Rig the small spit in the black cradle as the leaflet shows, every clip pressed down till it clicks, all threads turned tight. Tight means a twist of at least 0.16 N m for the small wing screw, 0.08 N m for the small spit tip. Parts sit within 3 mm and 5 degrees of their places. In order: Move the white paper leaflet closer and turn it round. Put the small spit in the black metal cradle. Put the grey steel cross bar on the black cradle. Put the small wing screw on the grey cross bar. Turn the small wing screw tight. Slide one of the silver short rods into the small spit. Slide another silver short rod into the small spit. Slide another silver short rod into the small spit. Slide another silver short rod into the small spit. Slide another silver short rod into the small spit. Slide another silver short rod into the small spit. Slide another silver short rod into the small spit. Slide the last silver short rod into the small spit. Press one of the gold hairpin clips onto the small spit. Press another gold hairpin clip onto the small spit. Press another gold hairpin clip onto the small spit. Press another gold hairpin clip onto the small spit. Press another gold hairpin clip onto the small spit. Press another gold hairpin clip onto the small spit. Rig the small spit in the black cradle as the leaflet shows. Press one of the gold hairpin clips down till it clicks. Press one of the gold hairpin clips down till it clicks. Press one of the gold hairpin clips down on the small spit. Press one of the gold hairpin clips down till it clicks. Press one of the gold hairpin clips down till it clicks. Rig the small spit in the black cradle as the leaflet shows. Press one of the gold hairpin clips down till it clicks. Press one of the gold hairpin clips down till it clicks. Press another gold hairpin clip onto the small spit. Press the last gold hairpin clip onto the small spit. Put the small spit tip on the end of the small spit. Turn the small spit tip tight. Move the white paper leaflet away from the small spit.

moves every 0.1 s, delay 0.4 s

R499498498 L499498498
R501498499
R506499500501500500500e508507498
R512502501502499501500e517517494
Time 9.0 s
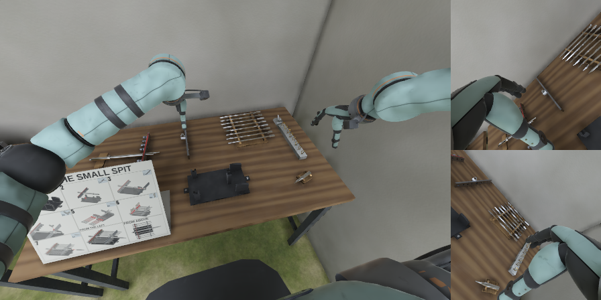C548 R573591347500600500474500596080t513490603i518589604m503590605e609504272 L466589363500600500526500403081t513510603i518411604m503411605e418562291

R516508502503497501500e525528493 L500499499
R515518501502495502500e529539495
R505527502500491502500e528550503
R488537503499486502500e523559512
R469542502499481501500e513562523
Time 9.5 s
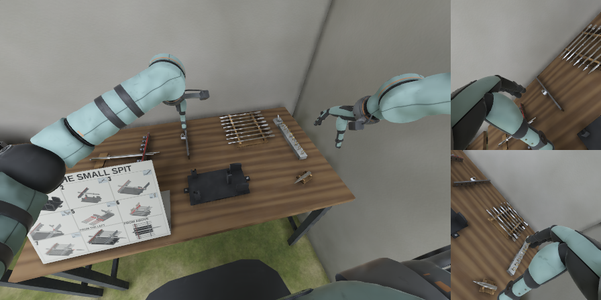C548 R578592348499600502472498596080t513490603i518589604m503590605e613507271 L467589363500600500526500403081t513510603i518411604m503411605e419562291

R452541501499476500500e502555531
R444535499499474498500e492547536
R443528497500474497500e486537536
R451519495501477498500e483524532
R465511495502484498500e486513523
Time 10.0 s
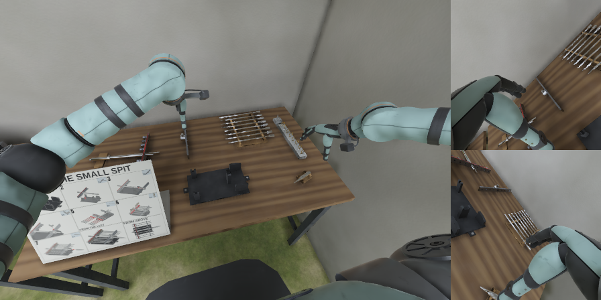C548 R571611350495600500448497585080t513490603i518589604m503590605e625535275 L466589363500600500526500403081t513510603i518411604m503411605e418562291

R482505496501492499500
hold
hold
hold
hold
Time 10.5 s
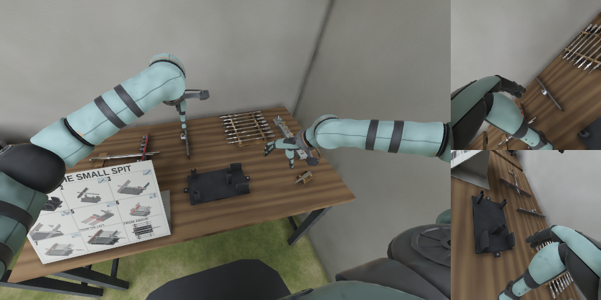C548 R547624348500600500419500558080t513490603i518589604m503590605e619552292 L467589363500600500526500403081t513510603i518411604m503411605e419562290

hold
hold
R498497498
R498497497
hold
hold
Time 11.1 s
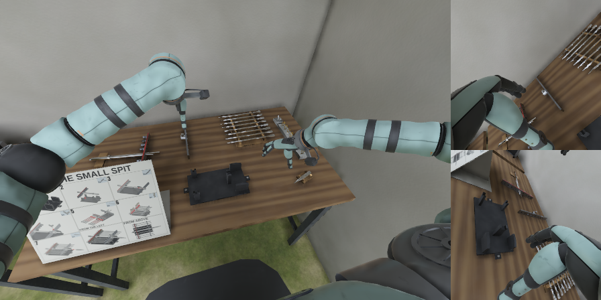C548 R546624348500600500418500557080t513490603i518589604m503590605e618553293 L466589363500600500526500403081t513510603i518411604m503411605e418562290

L499499498
L497501495499502500500t500494501i500506501m500506500
L494504490498504500500t500489501i500511501m500512500
L490510483496507499500t500489501i500512501m500512500
L486515478493511499500t500488500i500511500m500512500
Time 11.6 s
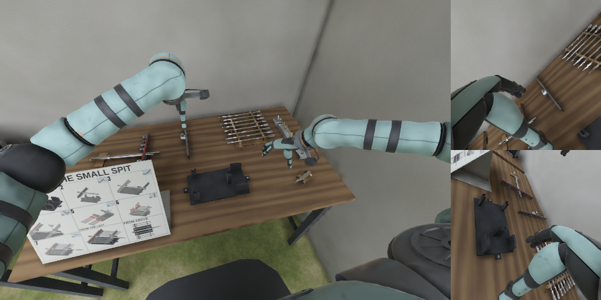C548 R546624348500600500418500557080t513490603i518589604m503590605e618553293 L466589363500600500526500403081t513510603i518411604m503411605e418562290

L484517475492512499500t500489500i500511500m500512500
L485517476493512499500t500488500i500511500m500512500
L490512482494509499500t500488500i500511500m500511500
R500498499 L494506488496505499500t500491499i500504499m500502499
L497502494t500501500i500502500m500502500
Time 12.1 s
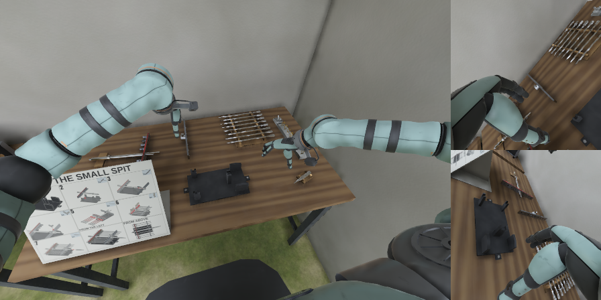C548 R546624348500600500418500557080t513490603i518589604m503590605e618553293 L462595355500600492513492401059t513497605i518426606m503425605e412566287

Lt500498500i500502500m500503500
Lt501490499i500509499m500505500
L499499498t500499500i500502500m500501500
Lt500493499i500505499m500503499 B500500501
Lt499503500i500497500m500500501 B504502509
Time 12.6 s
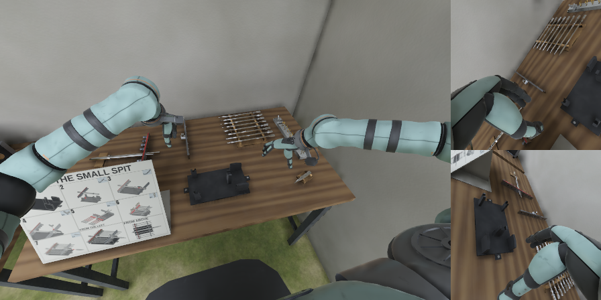C548 R546624348500600500418500557080t513490603i518589604m503590605e618552293 L458600348500599485501485401037t513485604i518436605m504435605e405570282

Li500498500m500500501 B511506523
B517510539
B522513552
Lm500500499 B527515561
B529517566
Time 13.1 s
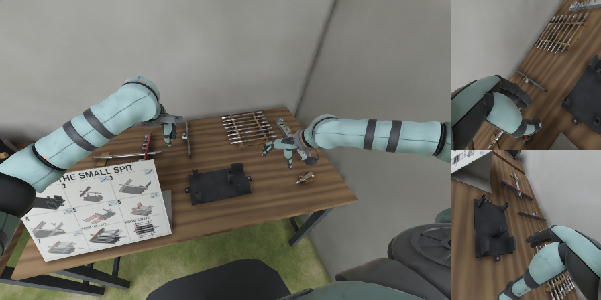C548 R545623348499600500418500557080t513490603i518589604m503590605e618553292 L458600348500599485501485401028t513480604i518441605m504439605e404570284

B529517567
B526516562
B523514553
B517510540
B511506525
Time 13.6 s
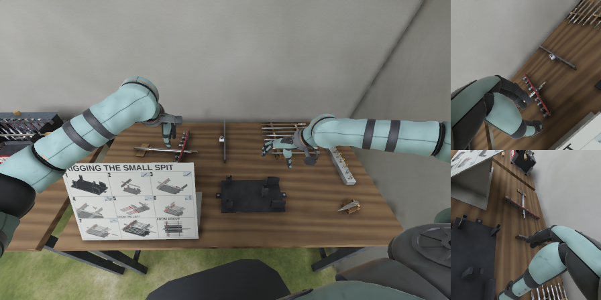C548 R545624348500600499418500557080t513490603i518589604m503590605e621553288 L458601348500599484501484401031t512483604i518439605m504438605e407570282

B504502510
hold
hold
hold
hold
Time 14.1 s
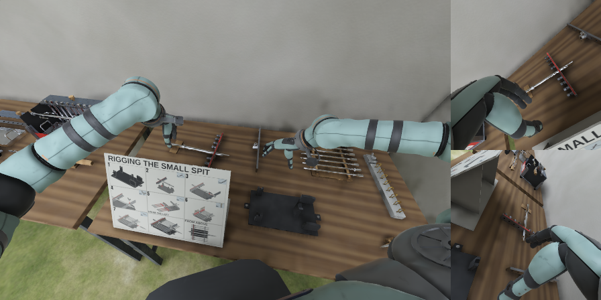C548 R547623347500600499418500558080t513490603i518589604m503590605e621552291 L459600347501599484501484401031t512483604i518439605m504438605e406570281

hold
hold
hold
hold
hold
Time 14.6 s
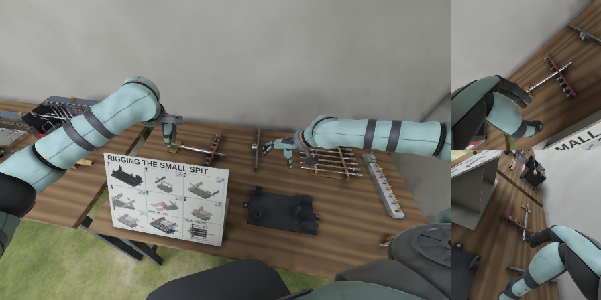C548 R546624348500600500418500557080t513490603i518589604m503590605e618553293 L458600348500599485501485401031t512483604i518439605m504438605e404570282

L497502494499502500500
L493506490497505500500
L489511483495508500500
L487514478494510500500
L489512481495509500500
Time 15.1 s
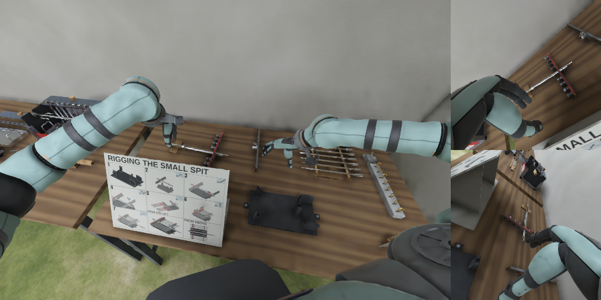C548 R546624348500600500418500557080t513490603i518589604m503590605e618552293 L458600348500599484501484401031t512483604i518439605m504438605e404570282

L493507487496506500500
L497502493498503501500
hold
hold
hold
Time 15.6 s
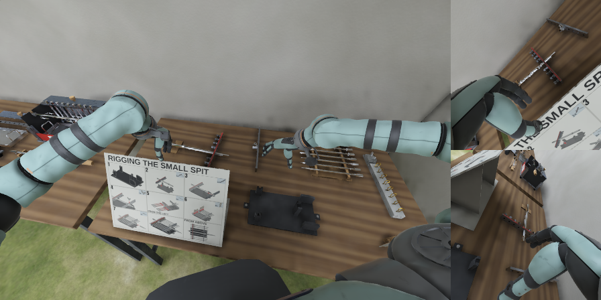C548 R546624348500600500418500557080t513490603i518589604m503590605e619552293 L453607339497597476486476404031t512483604i518439605m504438605e399574277

hold
hold
L498498497
L498497497
hold
hold
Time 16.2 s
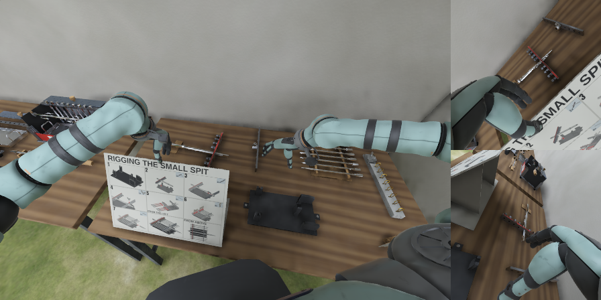C548 R546624348500600500418500558080t513490603i518589604m503590605e618552293 L453607338496597475485474405031t512483604i518439605m504438605e398574276

L499501498
L499504498
L499508497499501499500
L499511496
L499512496500500500500
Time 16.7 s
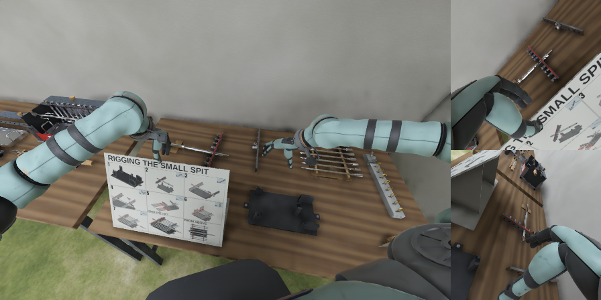C548 R546624348500600500418500557080t513490603i518589604m503590605e618552293 L452607337496597475485475404031t512483604i518439605m504438605e397574276

L499512496
L499509496
L499505497
hold
hold
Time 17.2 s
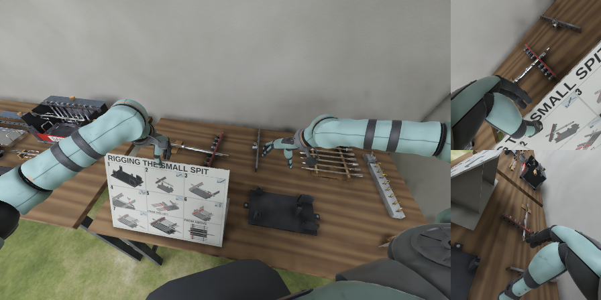C548 R546624348500600500418500557080t513490603i518589604m503590605e618552293 L452612336496596474484474405031t512483604i518439605m504438605e397577274

Lt500498500i500502500m500502500
Lt500496500i500504500m500504500
Lm500504500
Lt500496500i500504500m500504500
Lt500497500i500504500m500504500
Lt500497500i500504500m500504500
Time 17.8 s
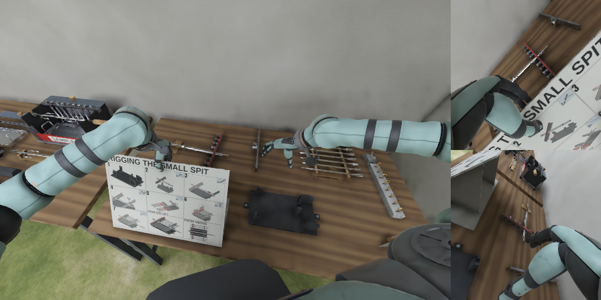C548 R546624348500600500418500557080t513490603i518589604m503590605e618552293 L452616336496596474484474405030t512482604i518440605m504439605e397579273

Lt500497500i500504500m500504500
Lt500497500i500504500m500504500
Lt500497500i500504500m500504500
Lt500497500i500504500m500504500
Lt500496500i500504500m500504500
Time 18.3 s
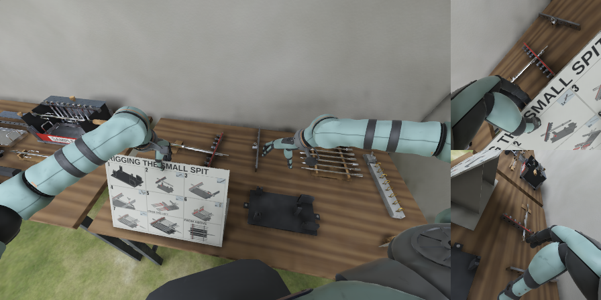C548 R546624348500600500418500557080t513490603i518589604m503590605e618552293 L452616336496597474484474405019t513477604i518446605m504445605e397579273

Li500504500m500504500
Lt500496500i500504500m500505500
Lt500496500i500505500m500505500
Lt500496500i500505500m500505500
Lt500496500
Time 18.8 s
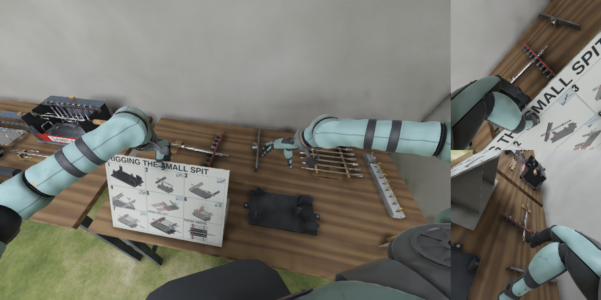C548 R546624348500600500418500557080t513490603i518589604m503590605e618552293 L452616336496597474484474405008t513472604i518451605m504451605e397579273

Lt501492497i499505497m500502498
Lt502482492i499511494m500505496
Lt503475487i499515491m500508495
hold
Lt503478489i498516492m501509496
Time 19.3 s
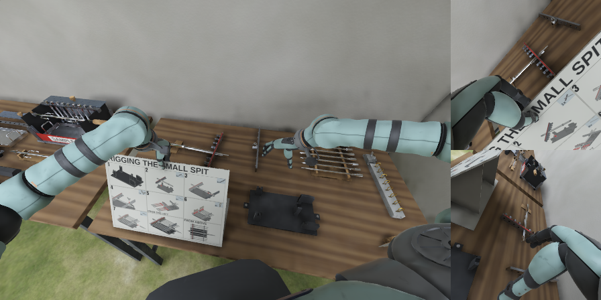C548 R546624348500600500418500557080t513490603i518589604m503590605e618552293 L452616336496597474484474405000t513469605i518456606m504456606e397579273

Lm502509495
hold
L500498498
L499497496
L499496493
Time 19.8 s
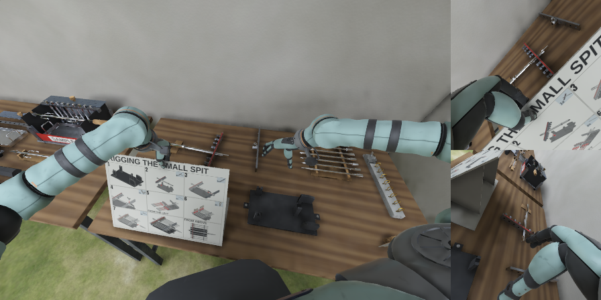C548 R546624348500600500418500557080t513490603i518589604m503590605e618552293 L452616336496596474484474405000t513466603i517456605m502456605e397579273

L498494489
L496492484
L495490481
L496489479
L496490478
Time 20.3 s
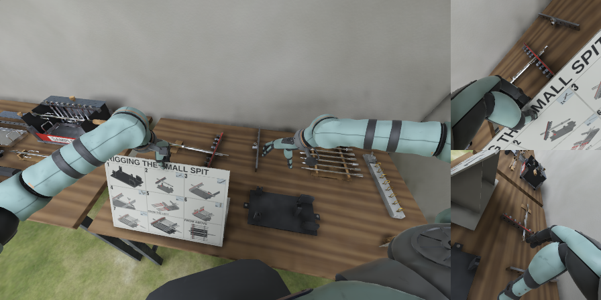C548 R546624348500600500418500557080t513490603i518589604m503590605e618552293 L452615334496597474484474405000t514466603i519457605m504456605e397579273

L496489479e490497492
L496485482
L497481485
L497476491
L495473497500499500500
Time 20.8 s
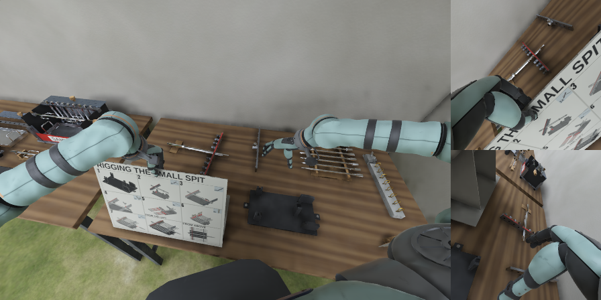C548 R546624348500600500418500557080t513490603i518589604m503590605e618552293 L450610324496597475484474405000t514467603i519457605m504457604e390576268

L490476504500496500500
L484481508499492500500
L481489510499489500500
L480495511500488500500
L482497509500487500500
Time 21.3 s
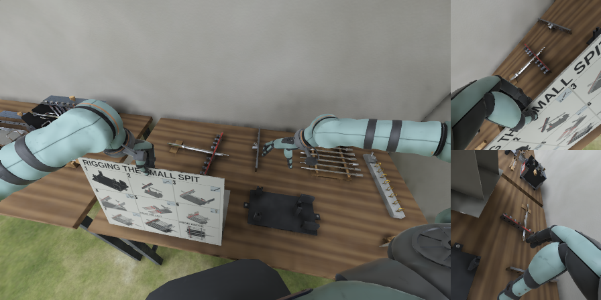C548 R546623348500600500418500557080t513490603i518589604m503590605e618552293 L448599319496597475485475404000t514467604i519458605m504457604e386569267

L485498507500486500500
L486498507501486500500e500499500
L486498507501487501500
L486498507500487501500
L486498507500486500500
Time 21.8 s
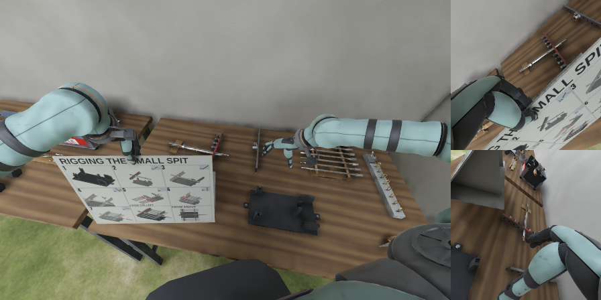C548 R546623348500600500418500557080t513490603i518589604m503590605e619552293 L438596325503596473507473404000t514467604i519458605m504457604e384563266

L486498507500486500500
L486498506500486500500
L486497506500487500500
L486497507500487500500
L487498507500486500500
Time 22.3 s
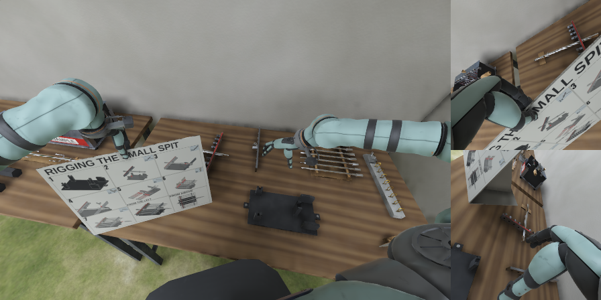C548 R546623348500600500418500557080t513490603i518589604m503590605e619552293 L431596330509596475532474409000t514467604i519458605m504457604e383561266

L487498506501486500500
L487498506501487501500
L486498506500487501500
L487498506500486500500
L487497506500486500500
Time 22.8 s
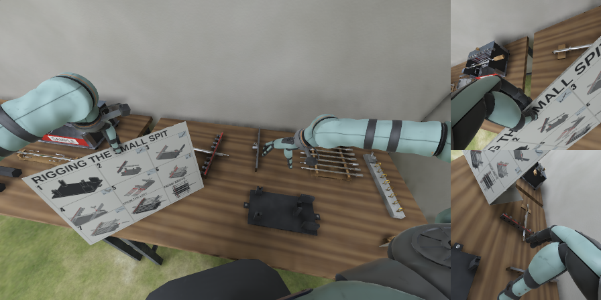C548 R546623348500600500418500557080t513490603i518589604m503590605e619552293 L424596334516596478555473421000t514467604i519458605m504457604e383557266

L487497506500487500500e503500503
L487498506500487500500
L487498506500486500500
L487498506500486500500
L487498506501487500500
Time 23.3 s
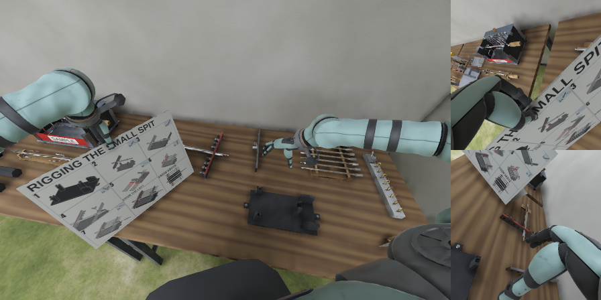C548 R546623348500600500418500557080t513490603i518589604m503590605e619552293 L416596338520596483574474438000t514467604i519458605m504457604e384555268

L487498506501487501500
L487497506500486501500
L487497506500486500500
L486498506500487500500
L484499507500488500500
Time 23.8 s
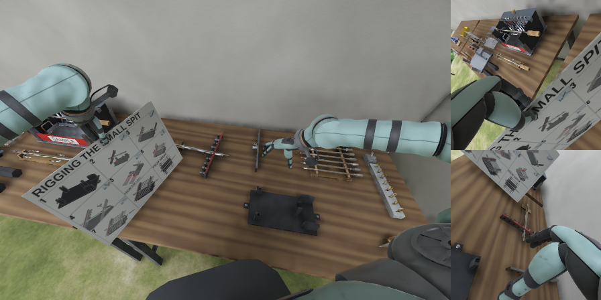C548 R546624348500600500418500557080t513490603i518589604m503590605e619552293 L409596343524596489588473460000t514467604i519458605m504457604e386553270

L483500509500489500500
L482500509501491500500
L485499507501495501500
L490498504500498501500
L495498501500499500500
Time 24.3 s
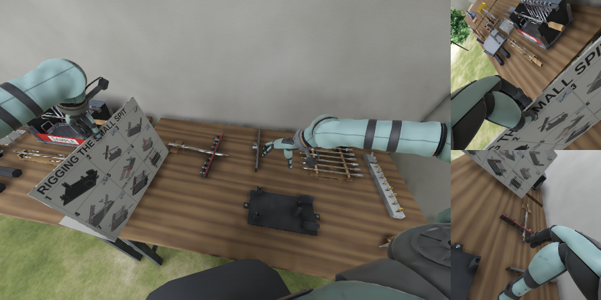C548 R546624348500600500418500557080t513490603i518589604m503590605e619552293 L401596348526596495595473483000t514467604i519458604m504457604e389552274

hold
hold
hold
hold
hold
